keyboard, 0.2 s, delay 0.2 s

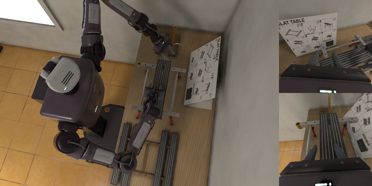R 17 1331 491, 14 69 71, 98 0 -20, 57. L 110 1223 647, 58 71 -40, -56 -1 -83, 45. Base. Camera 1541, -6 95 32, 100 6 0

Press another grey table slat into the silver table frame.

R> r3 x6
